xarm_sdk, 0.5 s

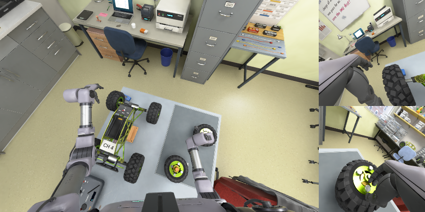R 285 -367 873, 0 0 -100, 13 -99 0, 26, tips 13 26 124, 22 67 125, 5 67 125, -11 40 63, -27 38 57. L 593 424 1073, 0 0 -100, -100 0 0, 96, tips 15 12 123, 26 -105 124, 5 -106 125, -16 -106 122, -40 -102 103. Base. Camera 216 -2 1773, 36 -1 -93, -4 -100 0
right.set_servo_cartesian([284.8, -366.6, 872.6, -179.8, 0.1, 7.6])
right.set_gripper_position(232)
right.move_thumb(12.6, 26.0, 123.9)
right.move_index(22.3, 67.2, 124.8)
right.move_middle(5.0, 67.2, 124.8)
right.move_ring(-11.4, 40.1, 63.0)
right.move_little(-27.1, 37.7, 57.2)
left.set_servo_cartesian([592.9, 424.0, 1072.9, -180.0, 0.0, -90.0])
left.set_gripper_position(850)
left.move_thumb(15.0, 12.0, 123.1)
left.move_index(25.9, -105.4, 124.4)
left.move_middle(5.0, -106.2, 125.3)
left.move_ring(-16.1, -106.3, 121.7)
left.move_little(-39.7, -102.0, 103.2)
base.move(0.0, 0.0, 0.0)

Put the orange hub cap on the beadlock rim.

right.set_servo_cartesian([235.3, -335.4, 882.6, -180.1, 0.0, 48.6])
right.set_gripper_position(318)
right.move_thumb(13.9, 21.5, 123.9)
right.move_index(23.1, 71.7, 125.0)
right.move_middle(5.0, 72.7, 124.8)
right.move_ring(-11.4, 40.2, 65.4)
right.move_little(-27.2, 38.0, 58.7)
left.set_servo_cartesian([592.5, 424.0, 1072.8, -180.0, 0.0, -90.0])
base.move(0.1, -0.1, 0.0)
